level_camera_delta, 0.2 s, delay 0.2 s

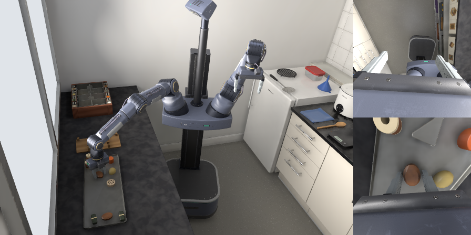R -369 1230 1239, 0 100 1, 78 0 63, 44. L 395 731 1367, 0 100 0, -100 0 2, 110. Base. Camera 1248, 3 56 83, 100 -5 0

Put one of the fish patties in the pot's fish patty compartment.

R499500501500500500493 B500500500
